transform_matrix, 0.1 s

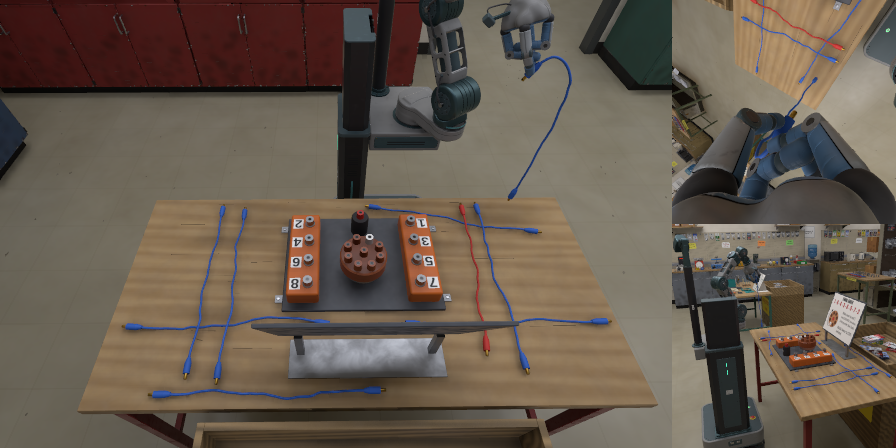R 241 -319 503, 31 -41 -86, 46 85 -24, 10, tips 0 -12 158, -15 0 130, 0 17 157, 23 0 97. Base. Camera -236 -1190 990, 0 62 -78, 100 -1 0
matrix: -0.834 0.458 0.308 0.241 0.317 0.855 -0.411 -0.319 -0.452 -0.245 -0.858 0.503; gripper: 0.010; thumb: 0.000 -0.012 0.158; index: -0.015 0.000 0.130; middle: 0.000 0.017 0.157; ring: 0.023 0.000 0.097
base: 0.000 0.000 0.000

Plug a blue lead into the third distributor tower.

matrix: -0.833 0.458 0.309 0.241 0.317 0.855 -0.411 -0.319 -0.453 -0.245 -0.857 0.503; gripper: 0.000; thumb: 0.000 0.002 0.150; index: -0.017 0.000 0.127; middle: 0.000 -0.002 0.147; ring: 0.023 0.000 0.099
